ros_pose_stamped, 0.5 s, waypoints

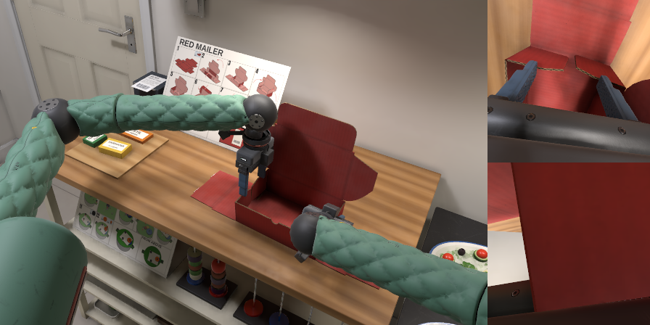R 791 -158 61, 87 -1 -49, 1 100 1, 16. L 768 72 86, -3 0 -100, 100 -1 -3, 83. Base. Camera -3 -335 817, 69 39 -61, 52 -85 4
right_pose: {position: {x: 0.7912, y: -0.1579, z: 0.0615}, orientation: {x: 0.007, y: 0.864, z: -0.001, w: 0.503}}
right_gripper: {position: 0.0161}
left_pose: {position: {x: 0.7678, y: 0.0717, z: 0.0863}, orientation: {x: -0.711, y: -0.703, z: 0.009, w: 0.009}}
left_gripper: {position: 0.0834}
base: {forward: 0.0000, left: 0.0000, turn_left: 0.000}

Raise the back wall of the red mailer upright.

right_pose: {position: {x: 0.7672, y: -0.1768, z: 0.0799}, orientation: {x: 0.006, y: 0.894, z: -0.003, w: 0.448}}
right_gripper: {position: 0.0160}
left_pose: {position: {x: 0.7698, y: 0.0719, z: 0.0760}, orientation: {x: -0.711, y: -0.703, z: 0.006, w: 0.003}}
left_gripper: {position: 0.0763}
